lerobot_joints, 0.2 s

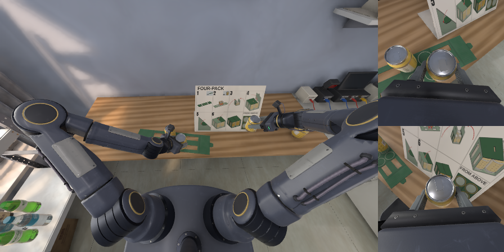R joints 27 23 -12 99 44 50 66, 490 -368 159, 49 47 -73, 70 -72 0, 64. L joints 30 44 49 140 38 -36 96, 404 46 105, 55 -44 -71, -62 -78 1, 64. Torso joints 572. Base. Head 0 53. Camera 47 -1 718, 60 0 -80, 0 -100 0
{"right_j1.pos": 26.8, "right_j2.pos": 22.8, "right_j3.pos": -12.4, "right_j4.pos": 99.0, "right_j5.pos": 43.6, "right_j6.pos": 49.6, "right_j7.pos": 66.4, "right_grip.pos": 58, "left_j1.pos": 29.6, "left_j2.pos": 44.1, "left_j3.pos": 49.4, "left_j4.pos": 139.6, "left_j5.pos": 38.2, "left_j6.pos": -36.4, "left_j7.pos": 95.6, "left_grip.pos": 58, "t1.pos": 572.4, "forward.pos": 0.0, "left.pos": 0.0, "turn_left.pos": 0.0, "pan.pos": 0.0, "tilt.pos": 52.9}

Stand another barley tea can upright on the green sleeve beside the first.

{"right_j1.pos": 23.1, "right_j2.pos": 21.5, "right_j3.pos": -9.9, "right_j4.pos": 104.4, "right_j5.pos": 43.6, "right_j6.pos": 47.2, "right_j7.pos": 65.1, "right_grip.pos": 50, "left_j1.pos": 42.4, "left_j2.pos": 40.6, "left_j3.pos": 49.3, "left_j4.pos": 140.9, "left_j5.pos": 31.1, "left_j6.pos": -28.8, "left_j7.pos": 93.9, "left_grip.pos": 50, "t1.pos": 572.5, "forward.pos": 0.0, "left.pos": -0.1, "turn_left.pos": 0.0, "pan.pos": 0.0, "tilt.pos": 52.9}
